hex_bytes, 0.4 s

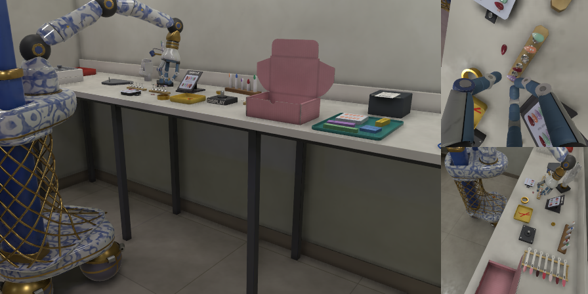R -249 295 1950, -16 97 -19, 60 25 76, 18, tips 0 -34 147, 7 4 147, -7 4 147. Base. Camera 1153, 0 30 95, 100 1 0

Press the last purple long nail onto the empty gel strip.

7FC84F81283C7F9805E06800800800800800800800800800800800800
